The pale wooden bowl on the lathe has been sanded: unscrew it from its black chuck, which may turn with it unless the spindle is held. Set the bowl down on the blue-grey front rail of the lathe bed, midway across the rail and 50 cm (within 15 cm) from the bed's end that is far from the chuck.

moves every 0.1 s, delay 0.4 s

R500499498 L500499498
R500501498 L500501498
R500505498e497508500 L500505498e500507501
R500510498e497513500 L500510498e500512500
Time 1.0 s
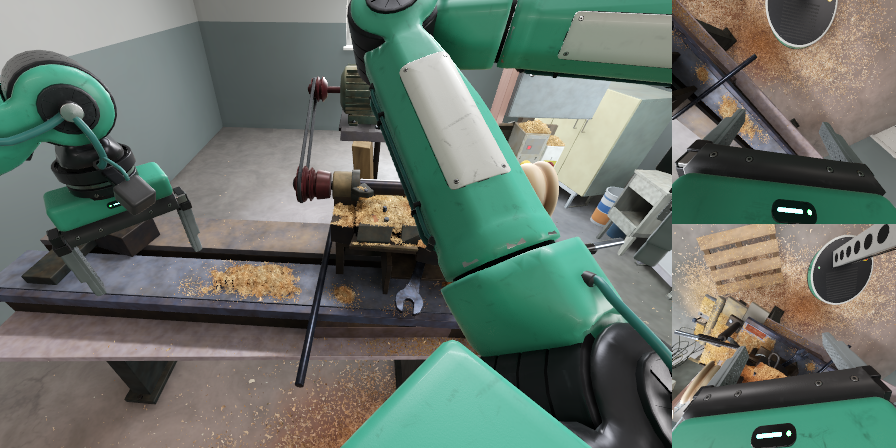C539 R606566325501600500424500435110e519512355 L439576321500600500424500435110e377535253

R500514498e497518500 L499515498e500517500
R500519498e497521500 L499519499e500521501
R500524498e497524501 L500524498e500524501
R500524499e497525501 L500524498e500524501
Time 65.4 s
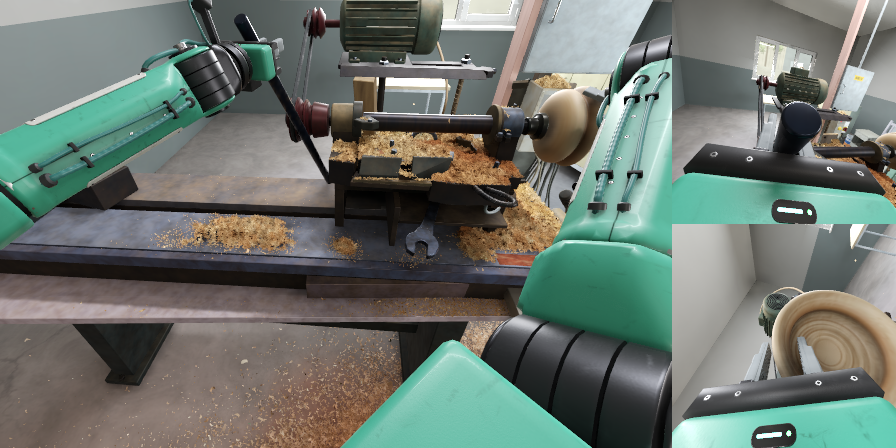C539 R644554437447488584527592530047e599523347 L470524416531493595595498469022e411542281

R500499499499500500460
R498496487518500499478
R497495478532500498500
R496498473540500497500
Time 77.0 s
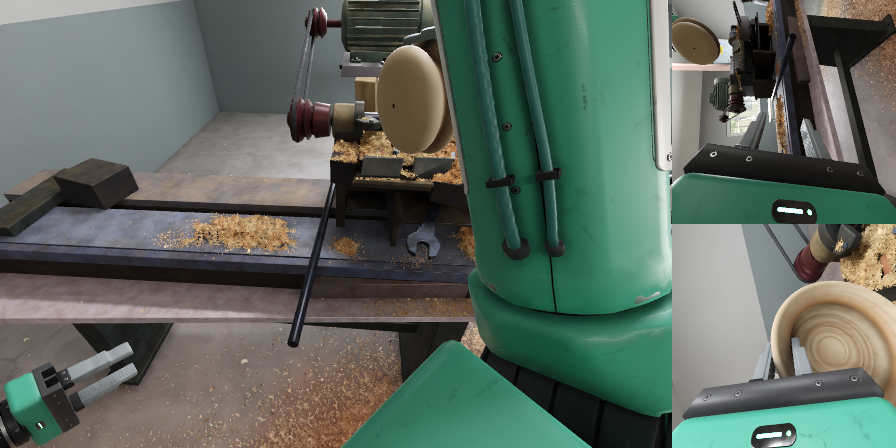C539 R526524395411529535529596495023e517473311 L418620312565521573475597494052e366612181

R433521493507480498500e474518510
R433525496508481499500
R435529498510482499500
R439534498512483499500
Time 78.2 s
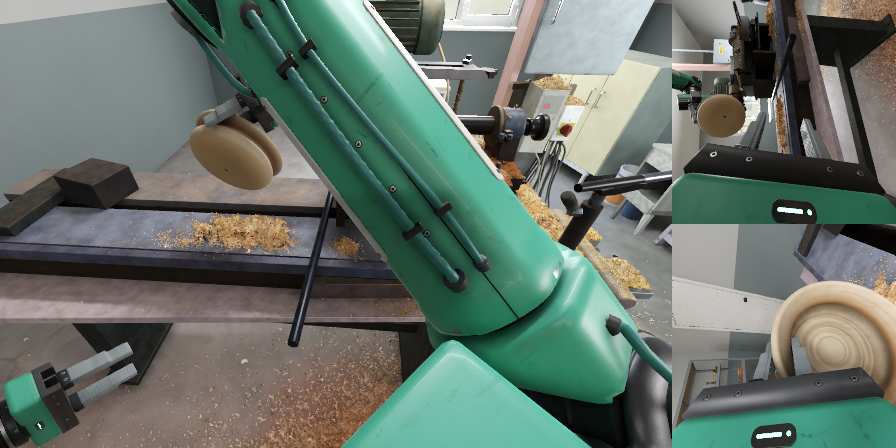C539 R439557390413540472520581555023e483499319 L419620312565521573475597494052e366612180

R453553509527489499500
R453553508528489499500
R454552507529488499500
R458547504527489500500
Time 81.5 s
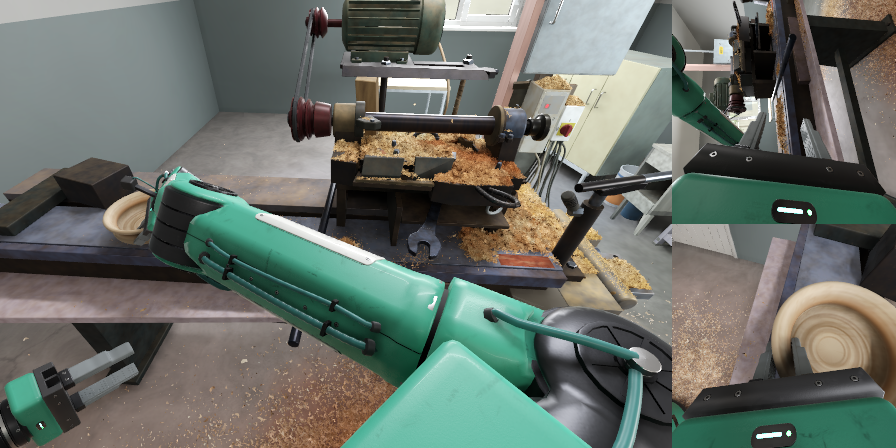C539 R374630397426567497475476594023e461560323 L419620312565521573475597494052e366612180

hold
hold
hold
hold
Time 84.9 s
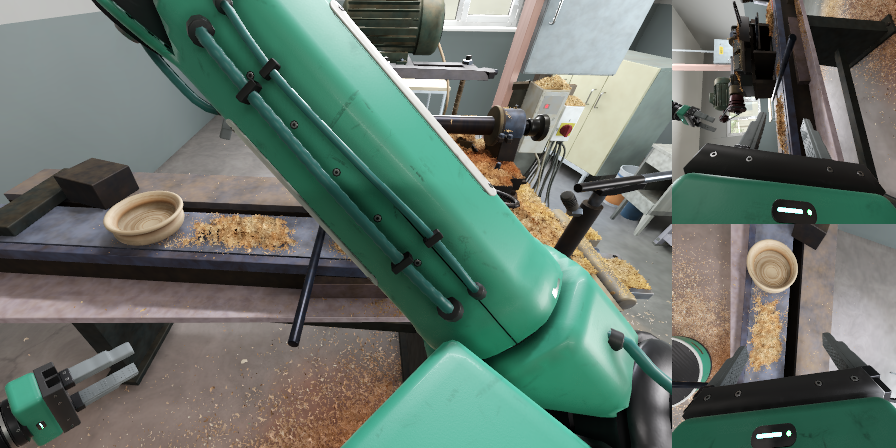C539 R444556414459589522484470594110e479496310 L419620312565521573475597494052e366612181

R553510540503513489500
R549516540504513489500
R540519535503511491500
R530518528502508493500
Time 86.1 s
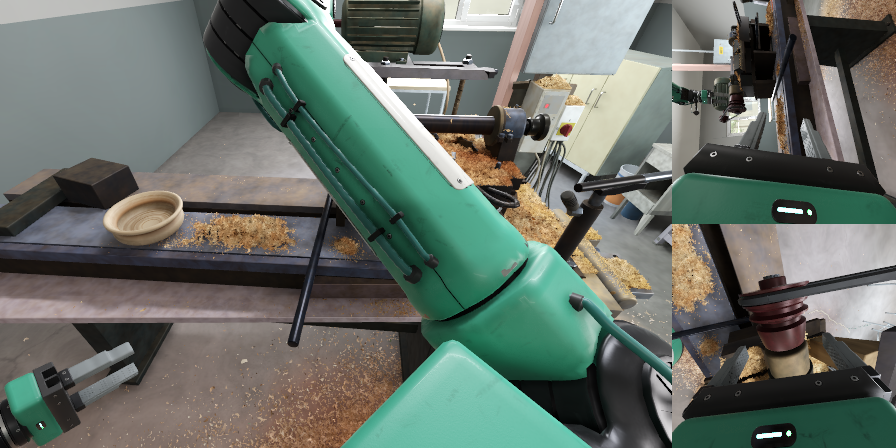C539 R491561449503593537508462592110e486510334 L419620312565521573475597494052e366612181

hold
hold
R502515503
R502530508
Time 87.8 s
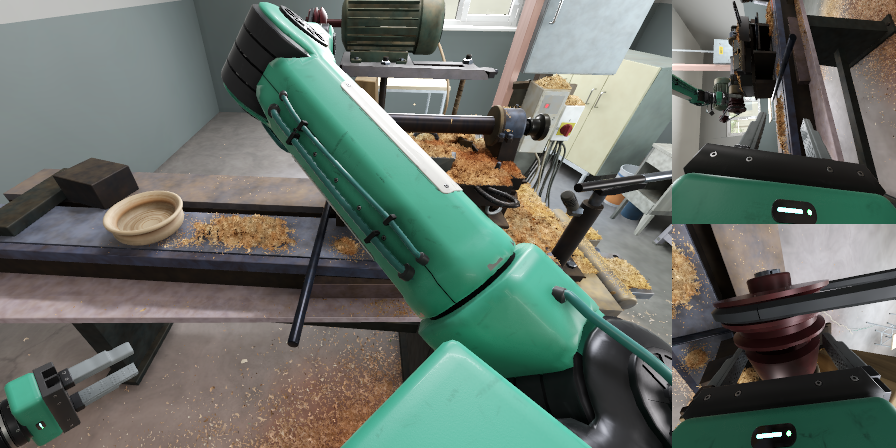C539 R491577454503593537508463593100e486519341 L419620312565521573475597494052e366612180

R501499500507500499500
R501499500509500499500
R502499500509500499500
hold
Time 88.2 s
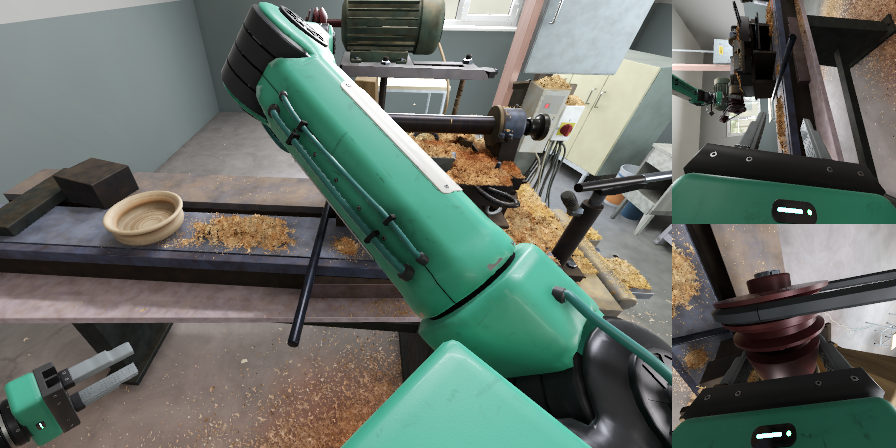C539 R491577454503593537508462592086e486519340 L419620312565521573475597494052e366612180

R502499499501500500524
hold
hold
hold
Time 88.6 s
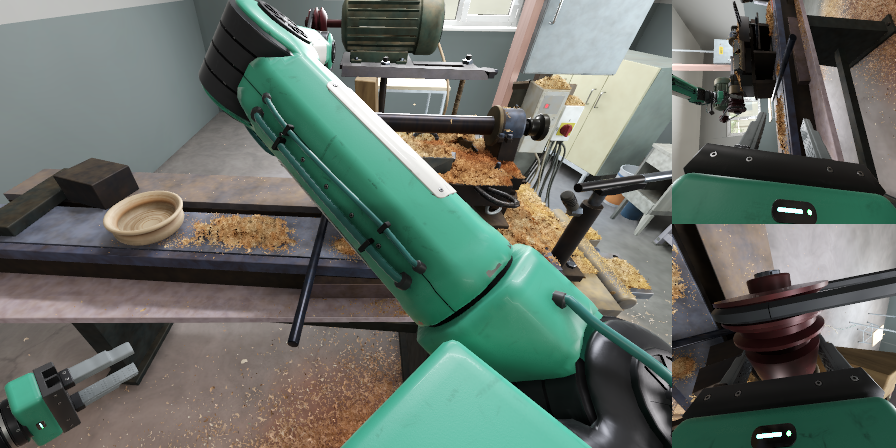C539 R491577455504587549507451587086e482518336 L419620312565521573475597494052e366612181

R500497498
R500487492
R500474484
R499464477501500500500
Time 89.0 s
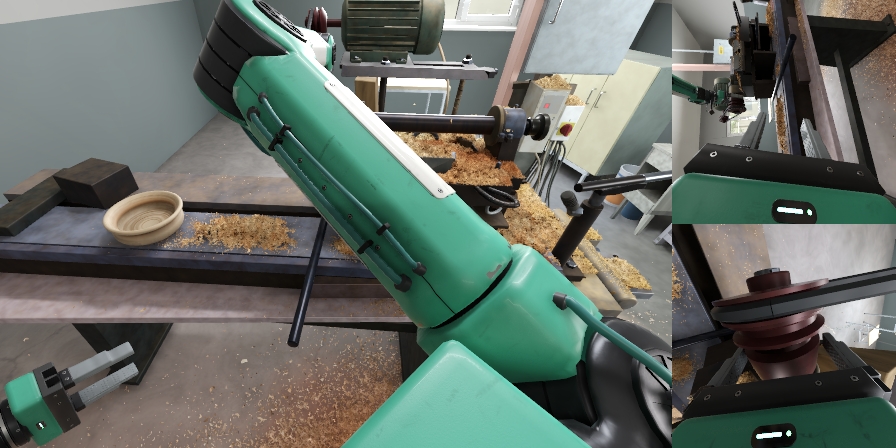C539 R491577455504587550507450586110e481517335 L419620312565521573475597494052e366612181

R499458474502500500500e495478475
R499457473502500499500e496478473
R499460474e495482474
R500476484501500500500
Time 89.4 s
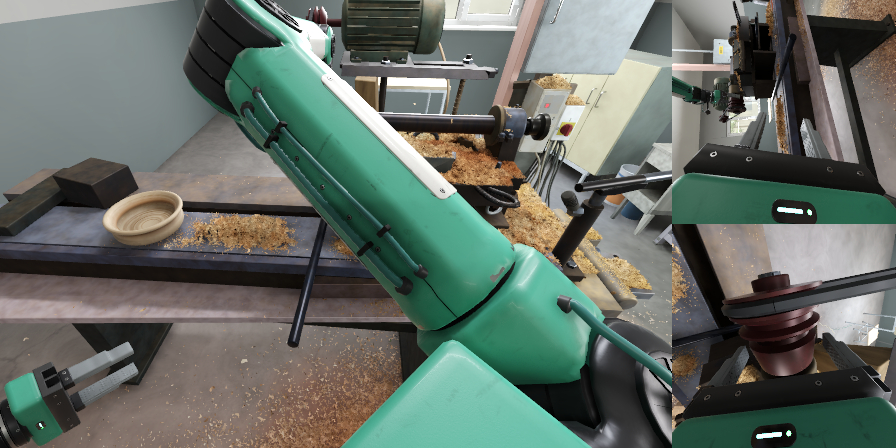C539 R491572451504587550507450586110e480514331 L419620312565521573475597494052e366612180

R501493495
hold
hold
hold
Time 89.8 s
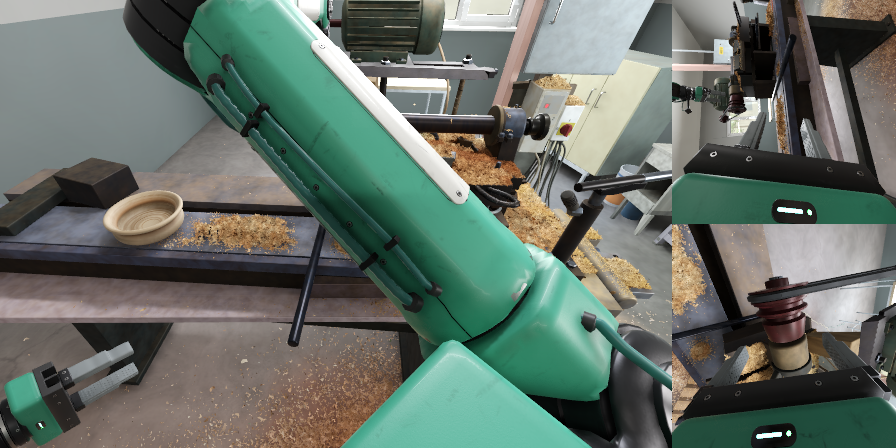C539 R490553440504585552507447585110e478503319 L419620312565521573475597494052e366612181

hold
R502498499
R502498499
hold
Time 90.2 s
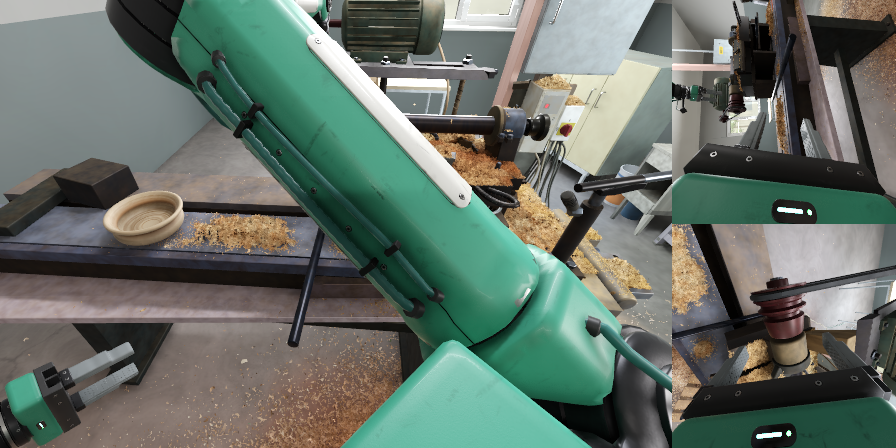C539 R490552439504585553507447584110e478503317 L419620312565521573475597494052e366612181

R501499499
hold
hold
hold
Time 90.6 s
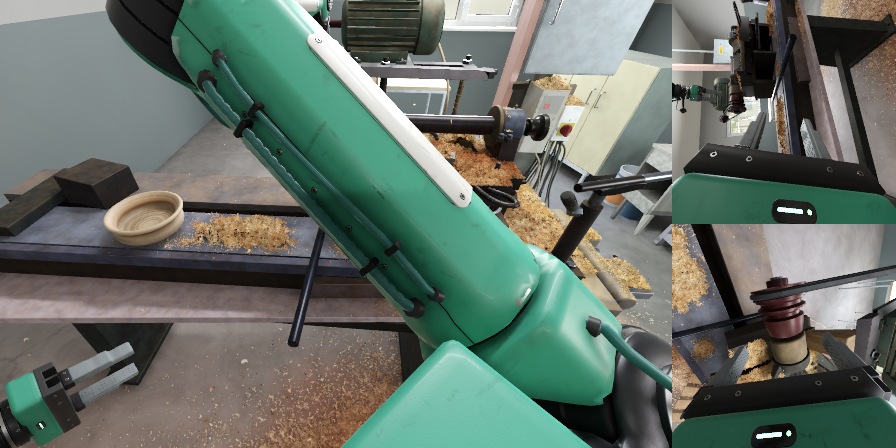C539 R490552439504585553507447584110e478502317 L419620312565521573475597494052e366612181

hold
hold
hold
hold
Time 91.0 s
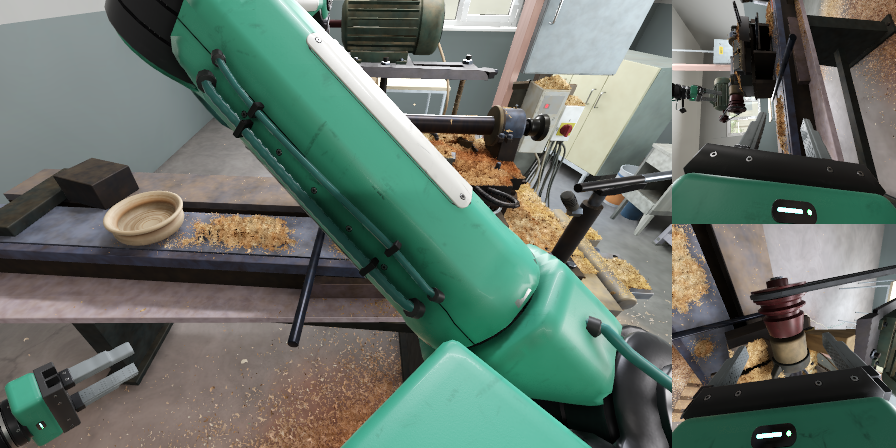C539 R490551439504585553507447584110e478502317 L419620312565521573475597494052e366612181

hold
hold
hold
hold
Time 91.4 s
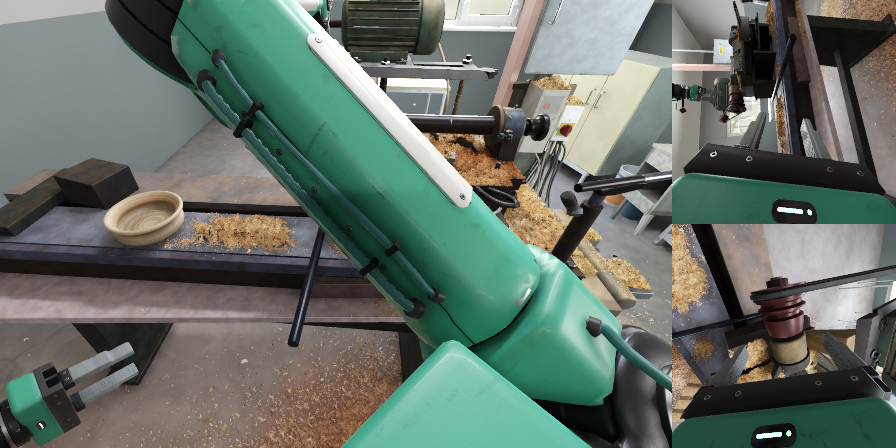C539 R490551439504585553507447584110e478502317 L419620312565521573475597494052e366612181

done
